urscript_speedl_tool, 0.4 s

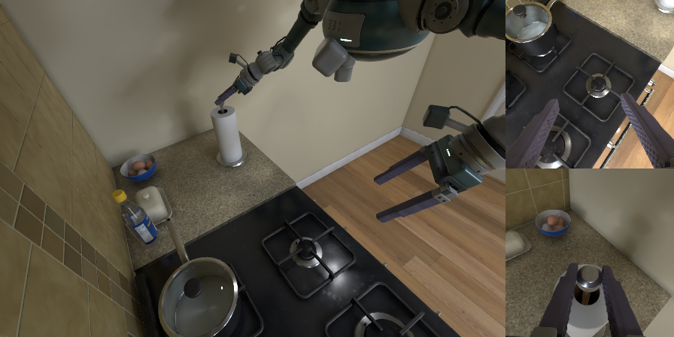R -169 397 849, -81 56 16, 20 0 98, 30. L 209 359 293, -55 81 20, 30 -3 95, 80. Camera 685, -7 67 74, 99 10 0

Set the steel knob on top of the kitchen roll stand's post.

speedl(in_tool([-0.002, -0.001, -0.003, -0.27, -0.01, 0.17]), a=5) # right
rq_move(254) # right
speedl(in_tool([0.000, 0.000, 0.000, 0.00, 0.00, 0.00]), a=5) # left
rq_move(0) # left
